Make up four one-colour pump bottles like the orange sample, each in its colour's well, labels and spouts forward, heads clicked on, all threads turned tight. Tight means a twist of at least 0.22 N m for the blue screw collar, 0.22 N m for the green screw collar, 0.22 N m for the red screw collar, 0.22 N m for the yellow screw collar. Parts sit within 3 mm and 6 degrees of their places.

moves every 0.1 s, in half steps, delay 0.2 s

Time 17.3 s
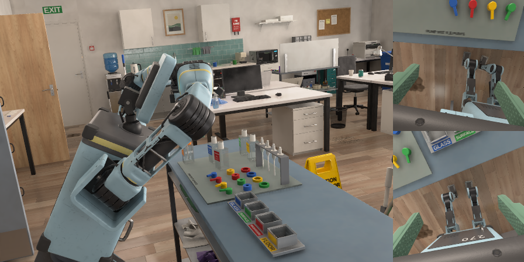C515 R493580551500600499512499401110e490548478 L474585632501600500512500401110e415546680

hold
R500496500e507506504 L500496500
R499484499e520514510 L499484499e499488501
R497470500e526510515 L497470500e499474501
R497456500500500497500e524498518 L497456500500500497500e497462500
R497446500e517488520 L499446499e494452498
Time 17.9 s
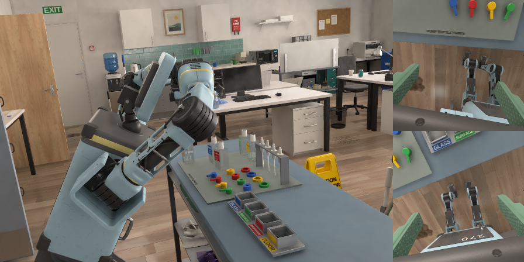C515 R492577551500600500512500401110e492550479 L474583632501600500512500401110e415545680

R499444499e508480518 L497444500e494450495
R500452500e501472511 L497452500e494452495
R500458500e496466504 L500458500e494452495
R497458500e492462501 L500460500501500499500e491450495
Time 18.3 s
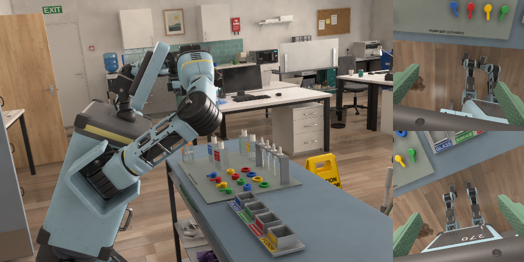C515 R492565551501600500512499401110e495547483 L473571632502600500512500401110e414536680

R497458500501500499500e489458498 L499458499e491450495
R497458500e486456498 L497456500e490450494
R499460499e484458500 L499458501e490450494
R500462500e483460498 L500462500e490450494
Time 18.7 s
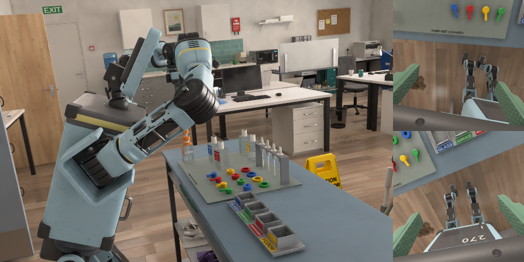C515 R491556551502600500512500401110e493539483 L473561632503600500512500401110e412525678

R501462501e480460501 L501464499e490448491
R503468500499500501500e479462500 L503468500e491448489
R506480500e476468497 L504478501499500501500e494450489
R510494501500500503500e486484498 L507494501499500504500e502468491
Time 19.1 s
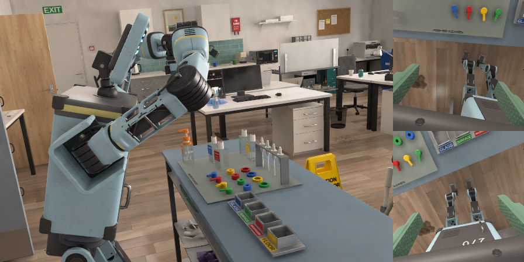C515 R491547551502600500512500401110e489530483 L473553632503600500512500401110e410513676

R510506501500500503500 L507506501
hold
hold
hold
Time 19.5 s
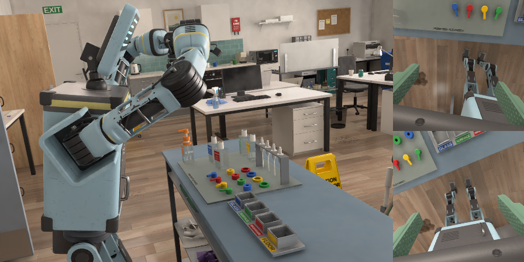C515 R493547551499600499512500401110e486526483 L474553632500600500512500401110e410506675

hold
L500498500 B500500497
B502501488
B504502475
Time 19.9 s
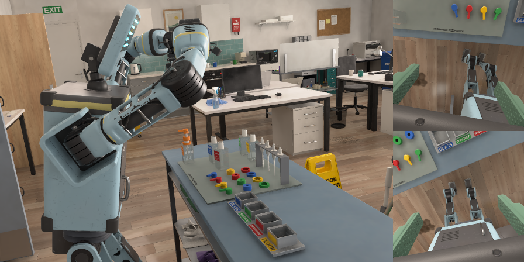C515 R492546551500600500512500401110e487526483 L474552632501600500512500401110e410507675

B506502462
B507503451
B509504441
B510504433
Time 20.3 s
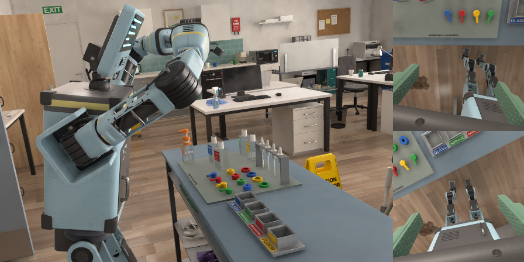C515 R494546544500600499503499400110e483526478 L482552627501600500503500400110e420507675

B511504429
B511504426
B511504426
B511504427
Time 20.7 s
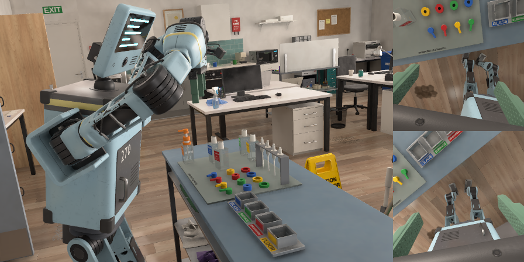C515 R495546525500600500480500402110e467526462 L503552608501600500480500402110e455507668

B510504432
B509504439
B508503448
B506503459
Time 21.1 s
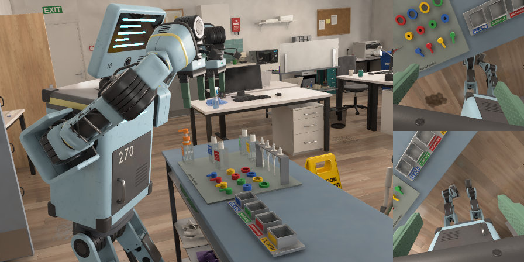C515 R492546510500600500462500408110e454526454 L515552590501600500462500408110e477507660

B504502471
B502501484
hold
hold
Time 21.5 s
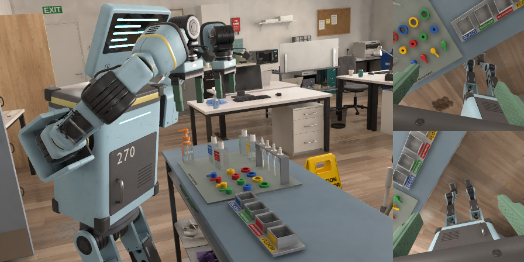C515 R489546501500600500452500412110e444526450 L521552578501600500452500412110e493507650

hold
hold
hold
hold
L503498503500498500500
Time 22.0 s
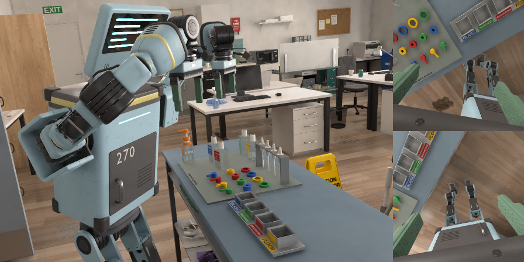C515 R488546501500600500451500413110e443526449 L521552578501600499451500413110e494507650

L509496508499494499500
L515494513497490497500
L521494521498486496500e488500513
L529492528497482495500e483500517
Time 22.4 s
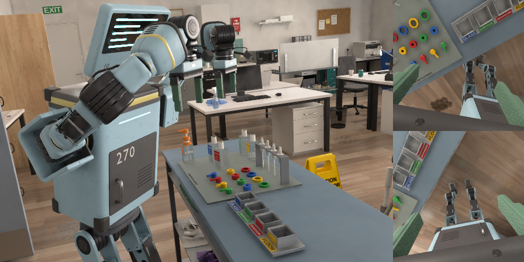C515 R488546501500600500451500413110e443526449 L522551579501600499454499411110e494507650

L533488535495476493500e481504521
L538488542495472493500e483508525
L541486550494468492500e481508528
L545486558493466493500e478510531
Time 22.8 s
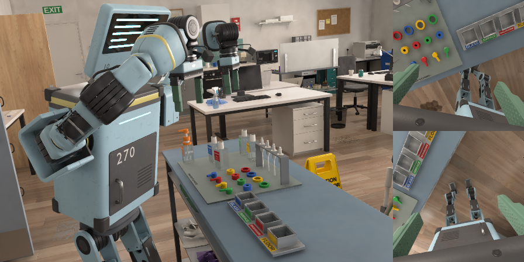C515 R488546501499600500451500413110e443526449 L529549586506600496469498405110e491508654

L547488568493462493500e477514533
L547490576493460493500e474518536
L548494585491458492500e473520537
L546498594490454494500e474524538
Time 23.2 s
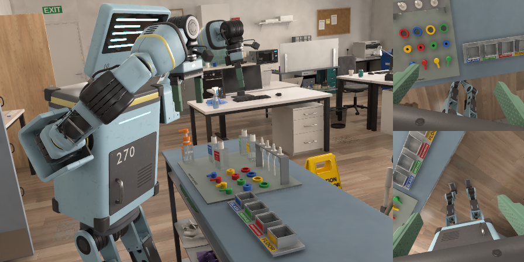C515 R488546501500600500451500413110e443526449 L539546599512599493495493400110e486510661

L543502599490452494500e474528538
L541510605490452496500e477532538
L538518608489450498500e478534537
L535524611490450499500e480536535
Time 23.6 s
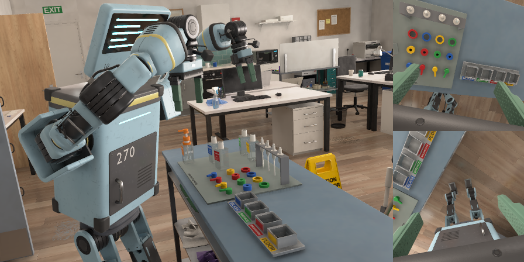C515 R488546501500600500451500413110e443526449 L549546620519598490529484406110e481516669

L530534612490450502500e482542532
L523544611489450504500
L518552607489452504500
L516558602490454505500e490546526
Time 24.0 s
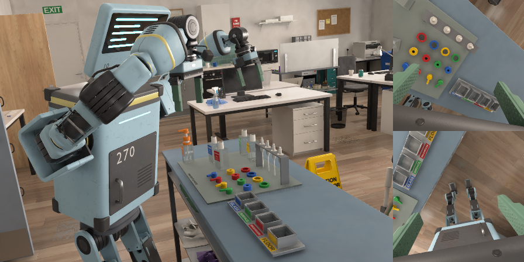C515 R488546501500600500451500413110e443526449 L556553644523597488562477425110e477524677

L512566596493454507500e499550523
L510572589494456510500e501550520
L508574579494460510500e502546515
L504576571496462510500e505544512
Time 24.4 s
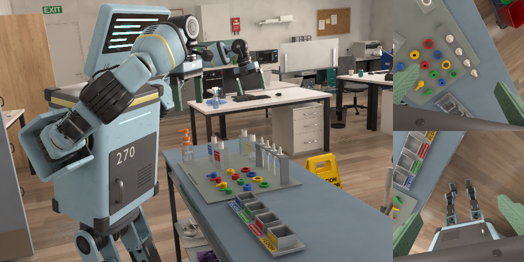C515 R488546501500600500451500413110e443526449 L559566666522597489585475453110e474535683

L501578562498464511500e508544509
L501574554498466511500e509542508
L502574547499470513500e510538504
L501570541501472511500e514536502
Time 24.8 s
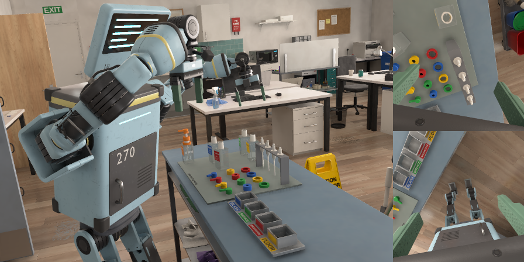C515 R488546501500600500451500413110e443526449 L560583681517598490596482479110e475545686

L501566533504474511500e516534500
L500556527504478511500e513526498
L499552526502480510500e515524498
L500548521503482508500e515526498
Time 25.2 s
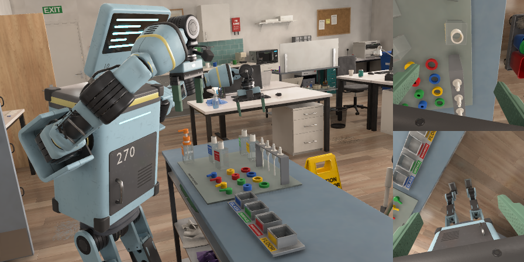C515 R488546501500600500451500413110e443526449 L560598689510599493600490500110e478553687

L501540517505484507500e515520498
L501536514505486507500e512512495
L499530513505488507500e510510495
L501524508504492504500e505512497
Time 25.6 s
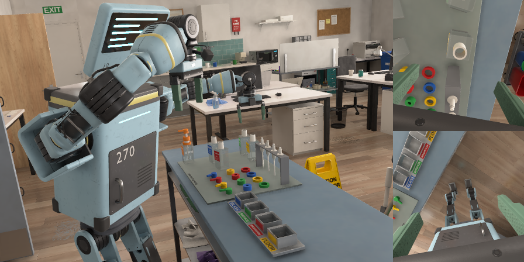C515 R488546502500600500451500413110e443526450 L560608694504600496599496513110e481558686

L502514507503494503500e507510498
L500514506504494504500
L502506504
L499508501
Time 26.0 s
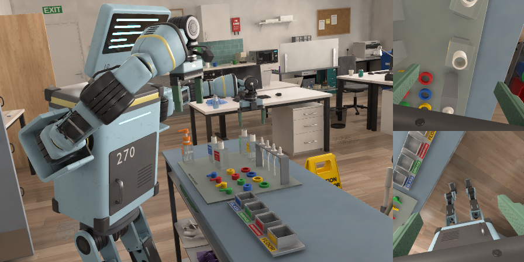C515 R488546501500600500451500413110e443526449 L560613696501600499598500519110e484561685

hold
hold
hold
R495500490 L499508501500500500466
R489500477e478494480 L499520501
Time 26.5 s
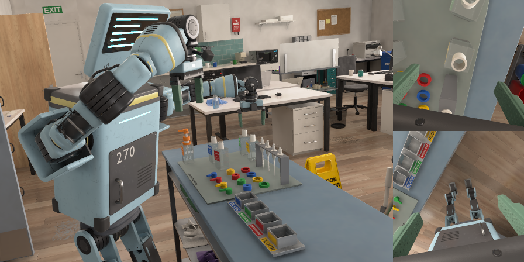C515 R488546501500600500451500413110e443526450 L560614696500600500598500520110e484561685

R476500458e456480469 L500538500
R465500443e434476457 L499548499
R459498429e416474453 L497540500500498500500
R454498419e406474455 L497526500
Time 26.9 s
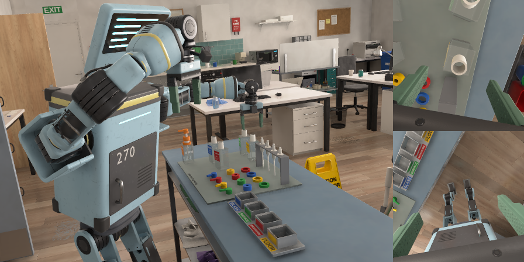C515 R486546496499600500451499413110e438524445 L560618696500600500598500520079e484561685

R451500411e400480457 L500514500
R449498410e400482465
R451500411e406488470
R452500415e423504472
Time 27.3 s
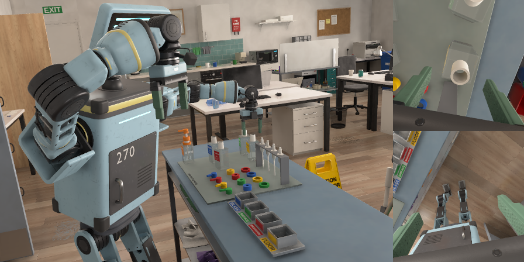C515 R476546479500600500451500413110e418519436 L560625696500600500598500521076e484562685

R459502426e442522472
R466500436e453522477
R474500453
R483496471
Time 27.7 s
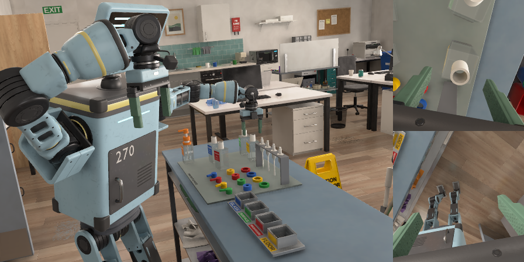C515 R465546461500600500451500413110e401520429 L560625696500600500598500521076e484561685

R492500488
hold
hold
hold
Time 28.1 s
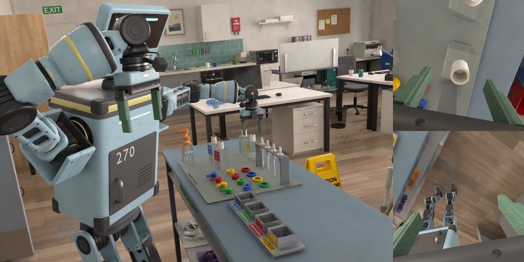C515 R461546454500600500451500413110e396523427 L560625696500600500598500521076e484562685

hold
L500512503
L500530503500502500500
L500554503
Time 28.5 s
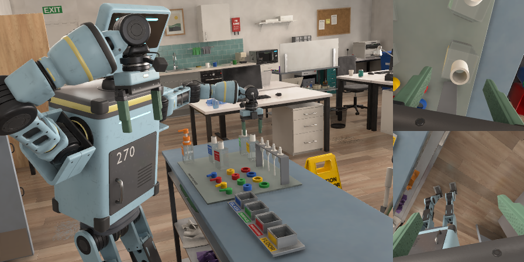C515 R462546454499600500451499413110e396523427 L560625696500600500598500521076e484562685

L500568503500504500500
L500558503
L500538503
L500518500
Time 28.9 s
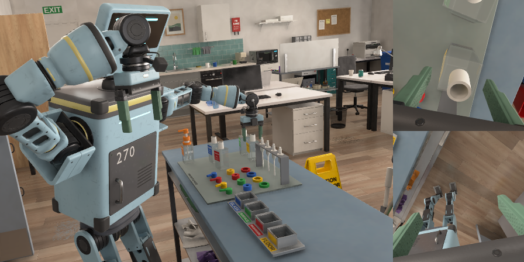C515 R462546454499600500451499413110e396523427 L560635697500600500598500519076e486563684

hold
hold
hold
hold
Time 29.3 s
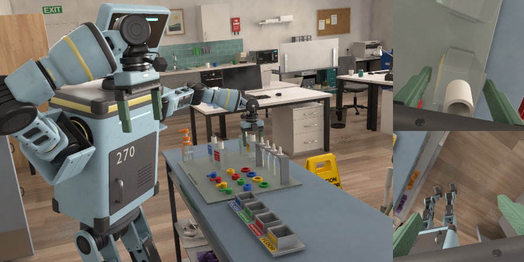C515 R462546454499600500451499413110e396523427 L560640697500600500598500519076e488564683

L500500500500500500460
L500500500500500500460
L500500500500500500460
L500500500500500500460
L500500500500500500490
L500500500500500500490
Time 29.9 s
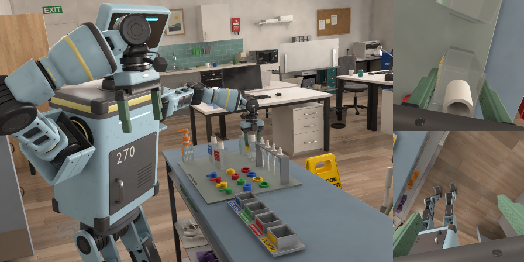C515 R462546454499600500451499413110e396523427 L560640697500600500598500519056e488564683

L500492500500500500490
L500478500
L500454500
L500428497
L501406493
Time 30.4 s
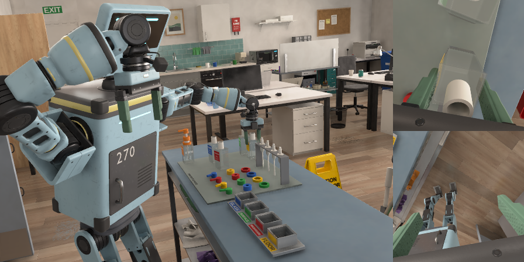C515 R462546454499600500451499413110e396523427 L560637697500600500598500519055e487563684

L501394487500498500500
L500392479e495500503
L499392467
L500404449499498501500
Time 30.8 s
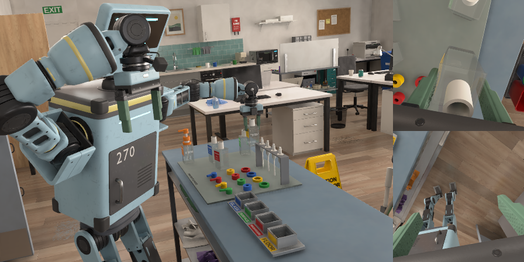C515 R462546454499600500451499413110e396523427 L560616695500600500598500520055e484560685

L498422426
L498448408
L496478395500500500500
L494502388500498500500
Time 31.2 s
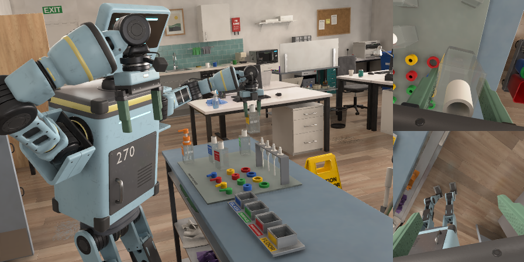C515 R462546454499600500451499413110e396523427 L560597682500600500598500521055e484560685

L496512387
L497514385
L497516385
L496516387499498501500
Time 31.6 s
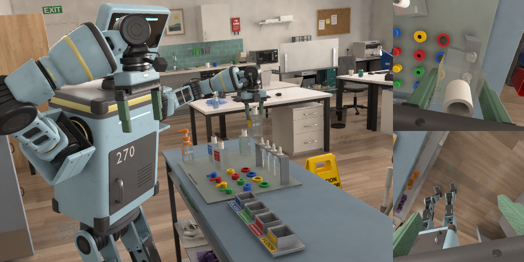C515 R461546454499600500451499413110e396523427 L559597658500600501598500521055e487561683

L496514387
L496514387
L497514388
L496514390499498499500
